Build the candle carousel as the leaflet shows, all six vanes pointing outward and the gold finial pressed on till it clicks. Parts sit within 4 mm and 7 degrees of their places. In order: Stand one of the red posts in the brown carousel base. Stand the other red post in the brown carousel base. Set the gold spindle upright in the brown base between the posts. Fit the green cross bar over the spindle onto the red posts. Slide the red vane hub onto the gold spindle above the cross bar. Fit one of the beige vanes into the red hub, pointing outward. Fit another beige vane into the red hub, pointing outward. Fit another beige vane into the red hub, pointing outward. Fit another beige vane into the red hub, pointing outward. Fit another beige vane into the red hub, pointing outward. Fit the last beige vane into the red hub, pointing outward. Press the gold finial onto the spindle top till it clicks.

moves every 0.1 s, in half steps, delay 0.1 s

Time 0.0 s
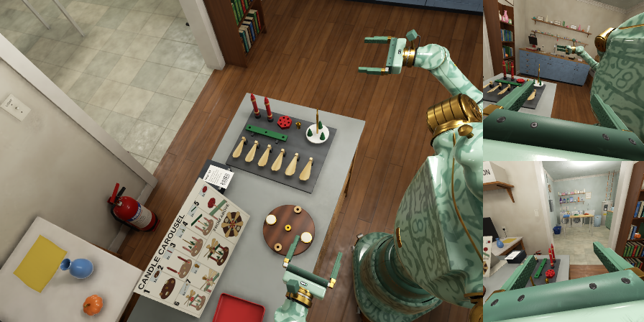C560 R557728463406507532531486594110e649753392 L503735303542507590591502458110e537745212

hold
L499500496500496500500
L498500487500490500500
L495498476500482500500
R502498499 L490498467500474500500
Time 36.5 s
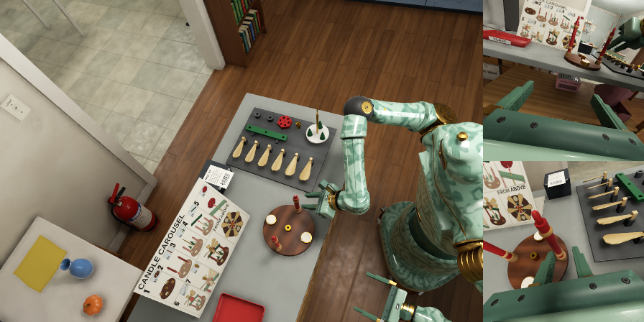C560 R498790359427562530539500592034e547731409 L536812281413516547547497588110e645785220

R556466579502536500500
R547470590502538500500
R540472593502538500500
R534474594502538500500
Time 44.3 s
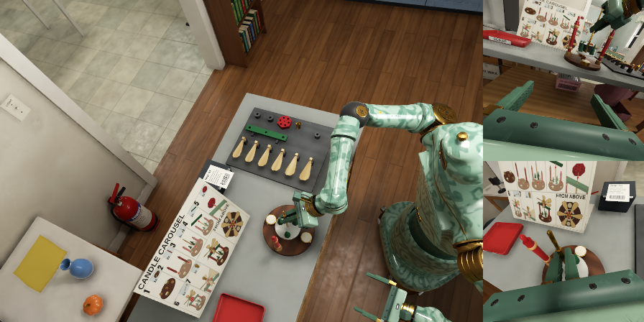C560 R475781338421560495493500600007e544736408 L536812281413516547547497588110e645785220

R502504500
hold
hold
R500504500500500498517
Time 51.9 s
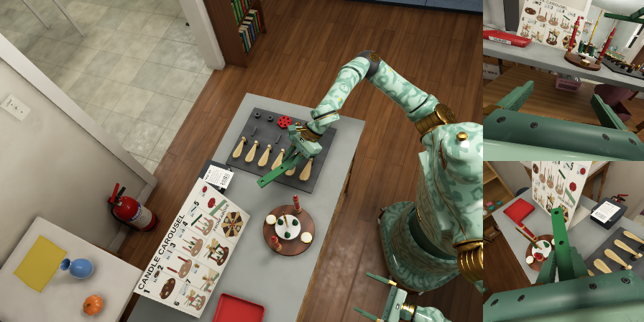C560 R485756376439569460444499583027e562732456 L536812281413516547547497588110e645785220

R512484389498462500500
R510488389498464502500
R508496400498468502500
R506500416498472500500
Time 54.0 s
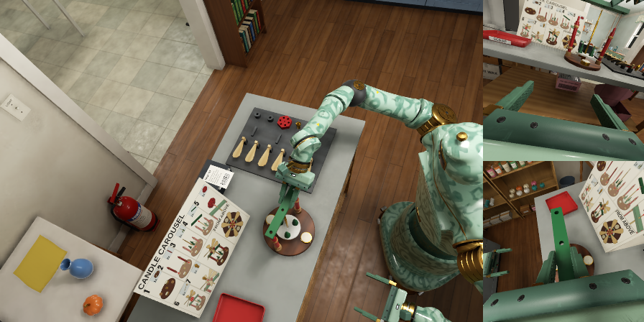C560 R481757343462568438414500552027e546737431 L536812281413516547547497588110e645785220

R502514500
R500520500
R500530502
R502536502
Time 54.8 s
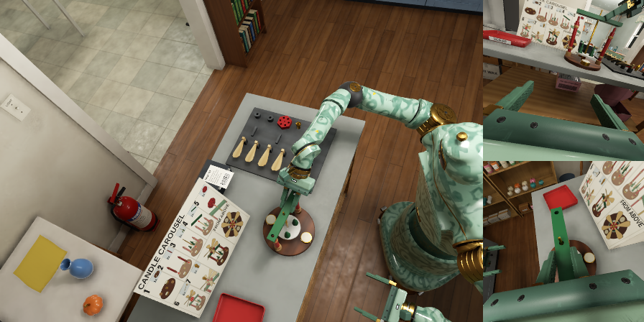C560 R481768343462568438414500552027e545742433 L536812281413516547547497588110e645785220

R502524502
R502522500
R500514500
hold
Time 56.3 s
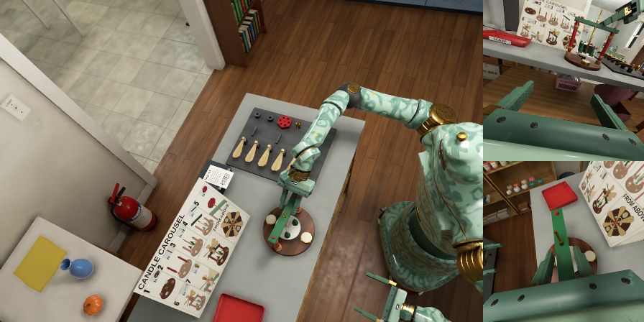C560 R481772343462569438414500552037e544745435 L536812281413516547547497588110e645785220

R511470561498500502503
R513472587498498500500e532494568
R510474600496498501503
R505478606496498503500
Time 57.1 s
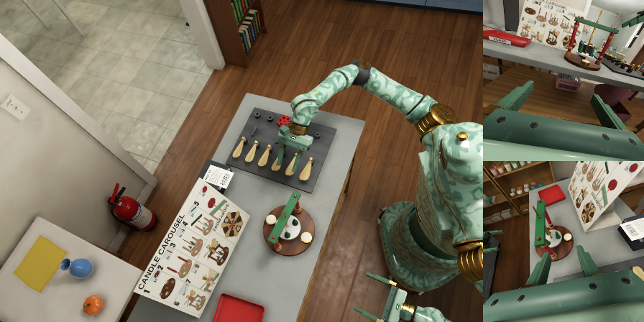C560 R483763382462565434413500550053e558746460 L536812281413516547547497588110e645785221

R494522608498498502503
R495532604498498500500
R497536602496498501503
R498542599496498501500e531522530
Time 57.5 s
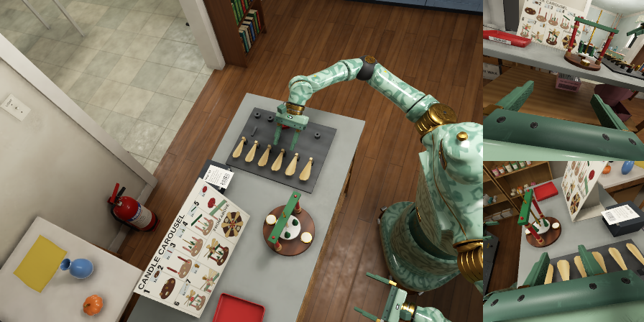C560 R482769406462563432413500549059e566753471 L536812281413516547547497588110e645785221

R498546597498498502503
R500548597498498502500
R504552596498498500504
R506552594496498501500
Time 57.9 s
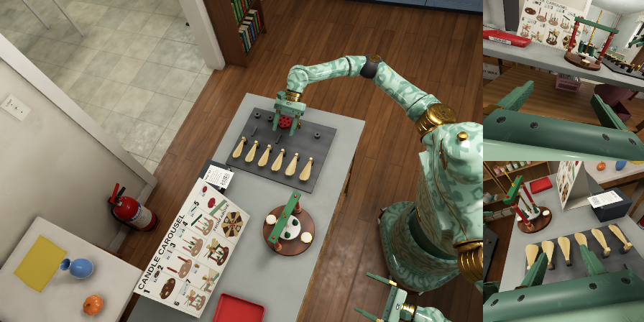C560 R482781430462560430412500547066e573761478 L536812281413516547547497588110e645785221

R506552594496498503503
R507554592498498502500
R509554590498498500500
R510550579498498500500
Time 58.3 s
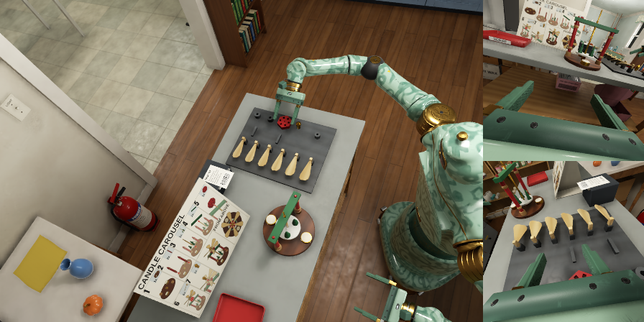C560 R484792449463558428411500545069e575765479 L536812281413516547547497588110e645785221

R508542566498498502503
R507532546
R504522528500500500500
R502510514
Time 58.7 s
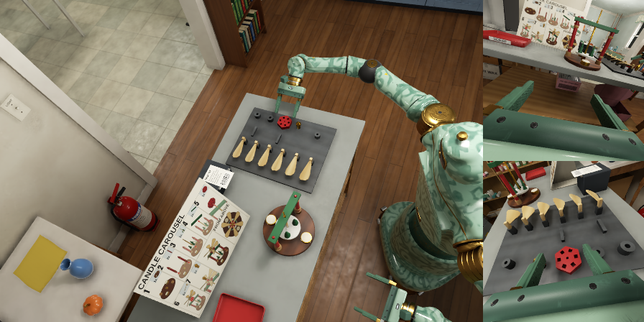C560 R485800462463557426410500544072e574768478 L536812281413516547547497588110e645785221

R501504504
hold
hold
hold
R499512494
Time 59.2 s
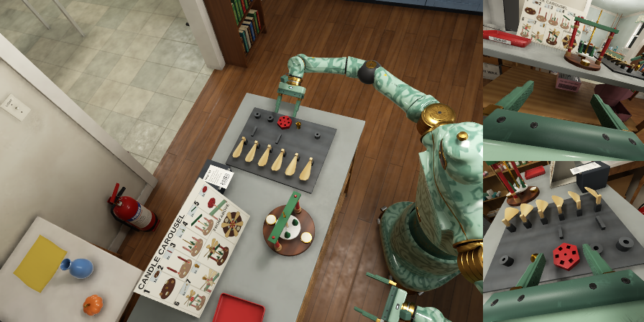C560 R485802463463557426410500544072e573769478 L536812281413516547547497588110e645785221

R496526488
R491534483
R491538481
R494532485
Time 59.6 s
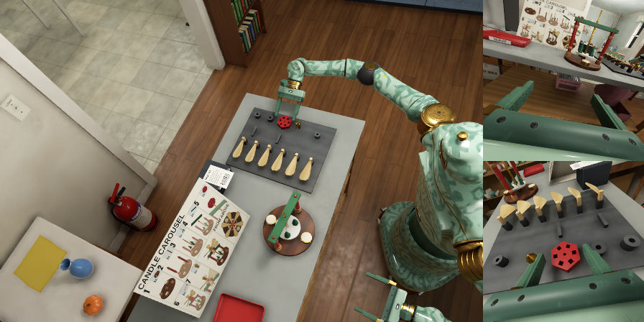C560 R484807460463557426410500544072e573771477 L536812281413516547547497588110e645785221

R497520490
R499510496
R500502498
hold
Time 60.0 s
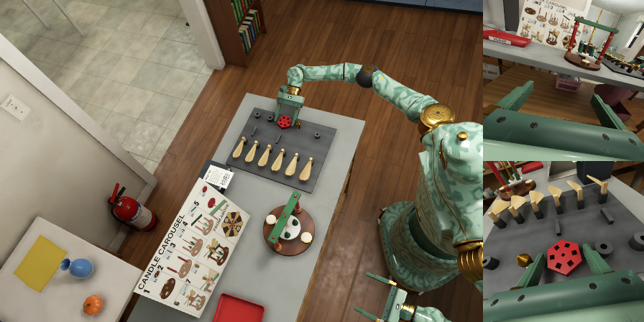C560 R483812458463557426410500544072e572773477 L536812281413516547547497588110e645785221

R502498500500500498460
R502498500500500498460
R500498500500500500460
R500498500500500500490
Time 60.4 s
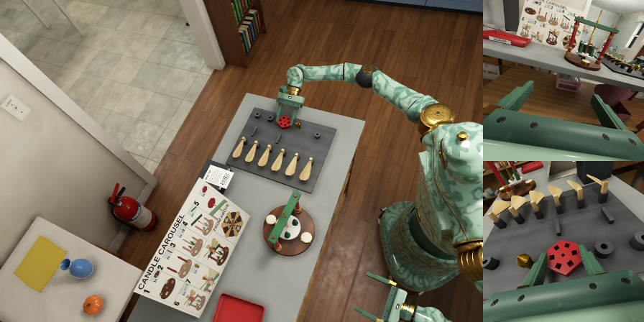C560 R483812458464557426410501544057e571773476 L536812281413516547547497588110e645785221

R502498500500500500490
R502498500500500500490
hold
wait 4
R500490500
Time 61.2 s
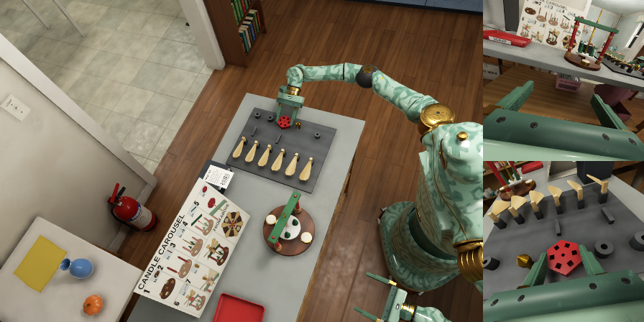C560 R483812458464557426410501544057e571773476 L536812281413516547547497588110e645785221

R500480500
R502476498
R501474494
R492468475
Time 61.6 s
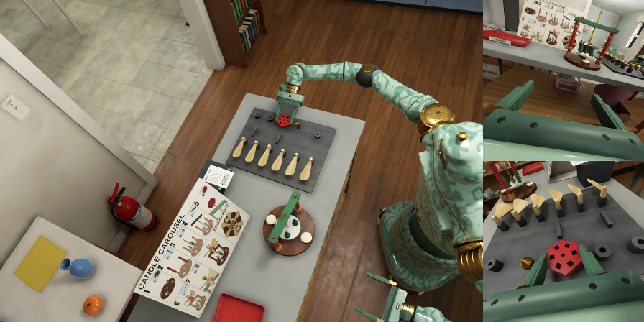C560 R483808458464557426410501544057e572772477 L536812281413516547547497588110e645785221

R487460451e498478500
R484448430500502502500
R484436419
R486430417
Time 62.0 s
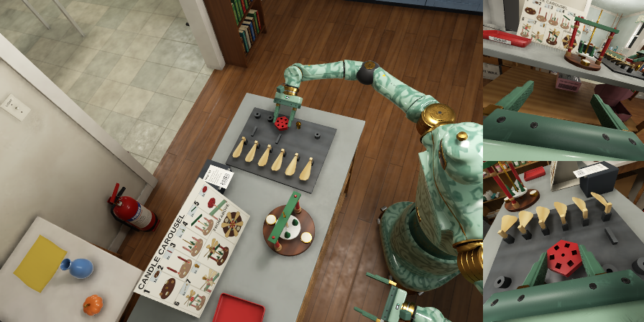C560 R480800448463557427411500545057e572768477 L536812281413516547547497588110e645785220

R490430415500502500500
R498430415
R504428417
R508428416
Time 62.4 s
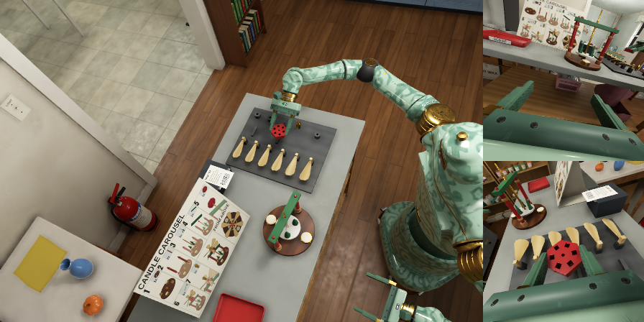C560 R478785429462557427411500546057e570763476 L536812281413516547547497588110e645785220

R512430415500502500500
R516434415
R519438410e489464483
R519444406498502500500
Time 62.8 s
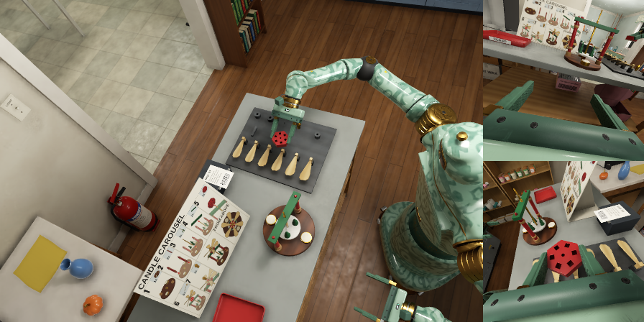C560 R480770410461557428412500547057e567756473 L536812281413516547547497588110e645785220

R518452404
R518460400
R515464397500502502500
R513470395
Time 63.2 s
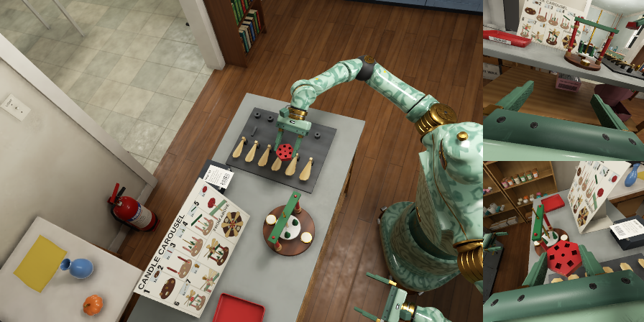C560 R483759389460557428412500548057e563749467 L536812281413516547547497588110e645785221

R511476393
R507482394498502500500
R505486392e470468436
R501490393
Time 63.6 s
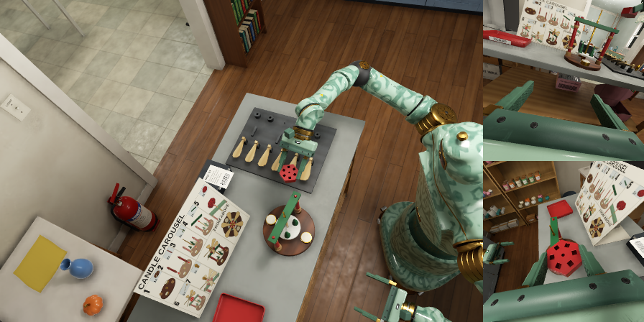C560 R485754365459557429413499549057e555743455 L536812281413516547547497588110e645785220

R499494395
R496498406498502502500
R494498420
R494500444500502500500
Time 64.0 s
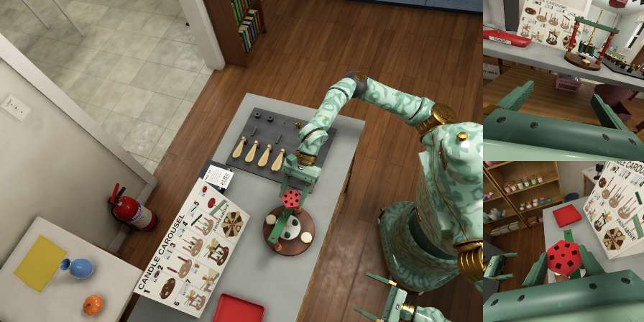C560 R485753340458556429413499550057e548737435 L536812281413516547547497588110e645785220

R495502466500502500500
R498502486
R499500496
hold
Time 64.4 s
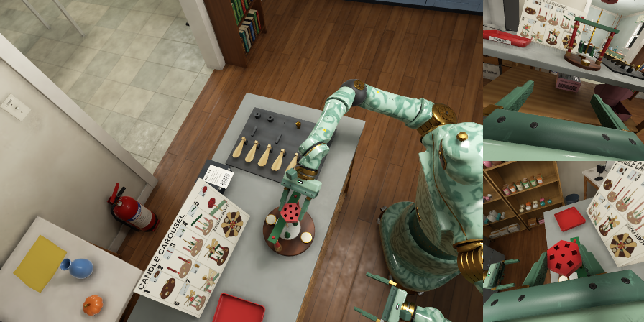C560 R484753333458556429414499551057e546736431 L536812281413516547547497588110e645785220

hold
R502500500
hold
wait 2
R487500510
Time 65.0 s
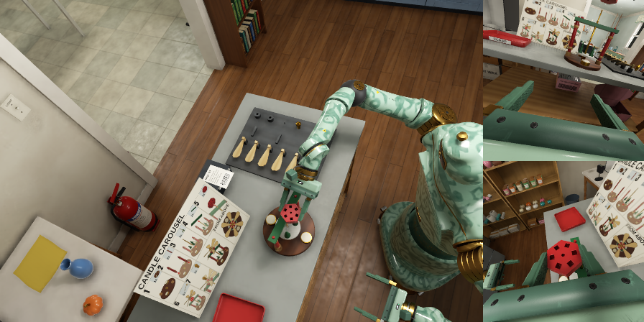C560 R484753333458556429414499551057e546736431 L536812281413516547547497588110e645785221

R473502520
R471502520500500498500
R478502515
R487502510
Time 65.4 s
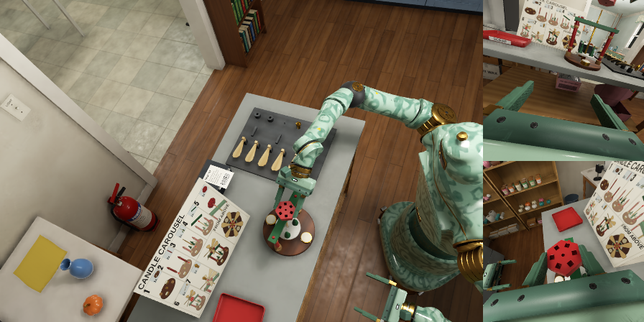C560 R479754336458557429414500551057e545738430 L536812281413516547547497588110e645785221

R495504505
R498506502
R502508500
R502510500
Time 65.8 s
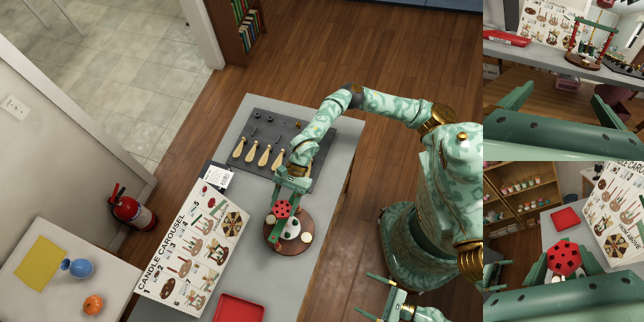C560 R477755337458557429414500551057e545740430 L536812281413516547547497588110e645785221

R502510502
R500510502
R500510500
R502508500
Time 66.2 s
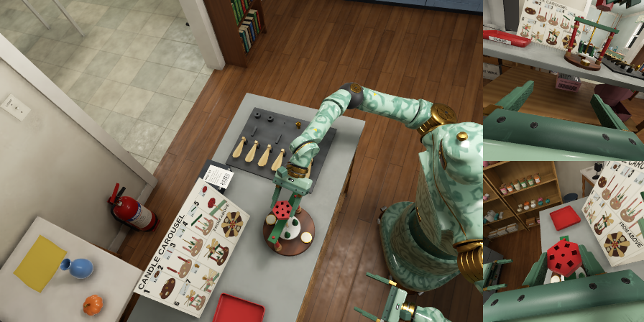C560 R477757337458557429414500551057e545741431 L536812281413516547547497588110e645785221

R502506500
hold
hold
R502500500
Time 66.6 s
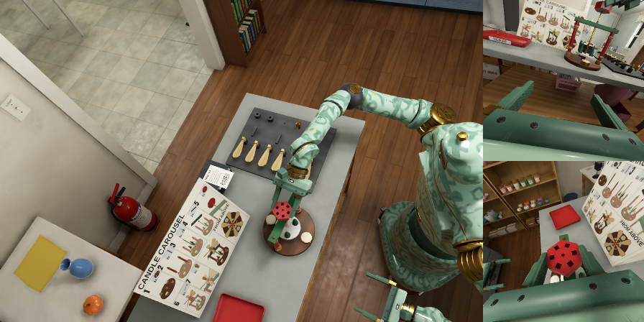C560 R477759337458557429414500551057e545742432 L536812281413516547547497588110e645785221

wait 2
R500508500
R500520500
R502526502
R502526502
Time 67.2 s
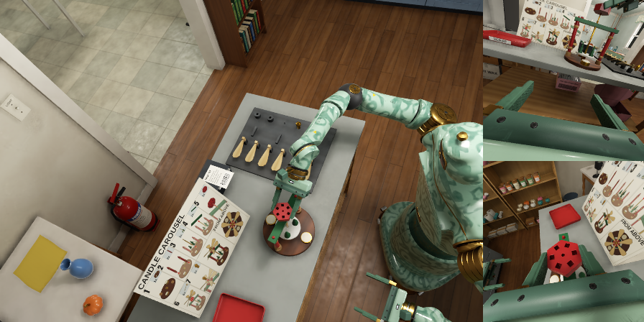C560 R477762337458557429414500551057e544743432 L536812281413516547547497588110e645785221

R500522500
R500518500500500500511
R502510500
hold
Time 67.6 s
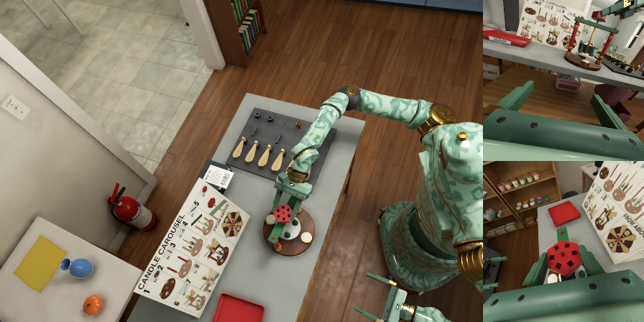C560 R477767337458557429414500551067e544745433 L536812281413516547547497588110e645785221

hold
hold
R500498502
hold
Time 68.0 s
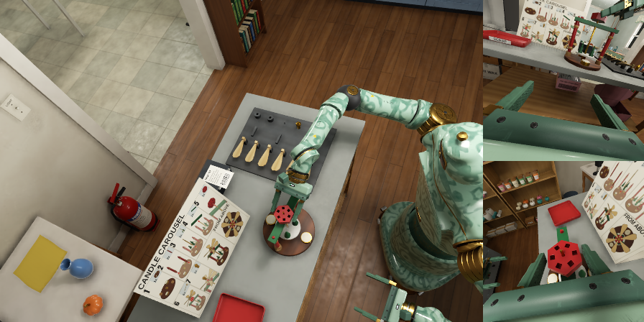C560 R477767337458557429414500551068e544745433 L536812281413516547547497588110e645785221

hold
hold
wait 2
R502486502500502500500
R505474503500504500497
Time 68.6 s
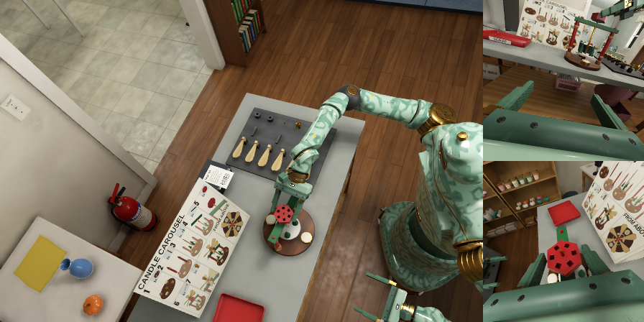C560 R477767337458557429414500551068e544745433 L536812281413516547547497588110e645785221

R512470514500512500500
R518470530502522500496
R526468543504530499500
R534468552504534499496
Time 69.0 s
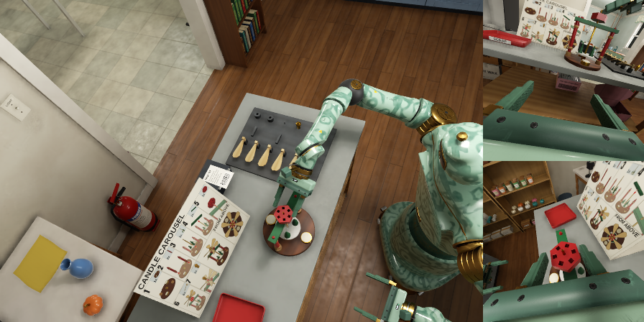C560 R480760342449557435421500561061e549736438 L536812281413516547547497588110e645785221

R537476559504536499500e550438535
R538486565506536499496
R538498565506536499500
R538510565504536497495
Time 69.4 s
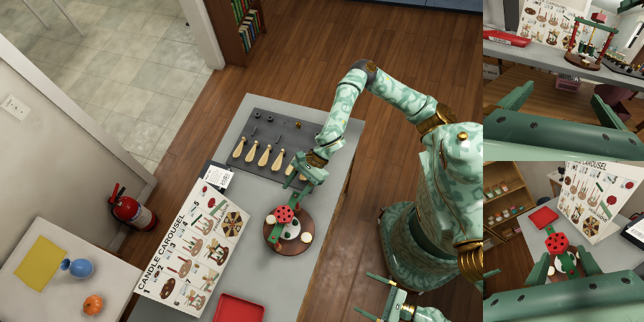C560 R487756353436558450438498578053e557726444 L536812281413516547547497588110e645785221

R536522566504536497500
R534530564506538497496
R533538560505538495500
R531542558503538495496
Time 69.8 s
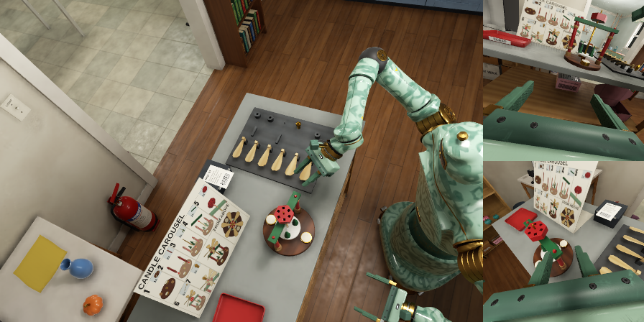C560 R495760368425560471461496592044e565721449 L536812281413516547547497588110e645785221

R531546558504538497500
R531548558503538495496e502498500
R530548556503536495500e497502496
R530550556505536495496e497498490
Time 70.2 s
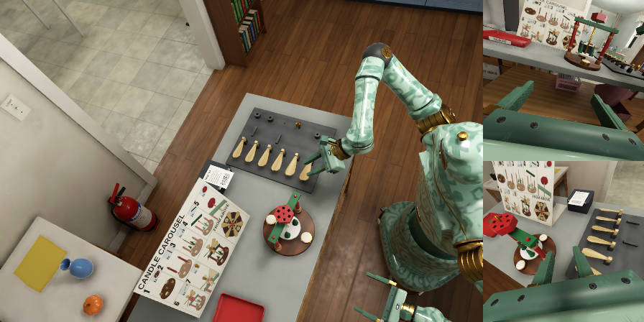C560 R502770380422562494488496599036e567720451 L536812281413516547547497588110e645785221

R530550556505538495500e494494485
R530550554503538495496e491496483
R526552555501538496500e488500484
R520554554501536494497e485504482
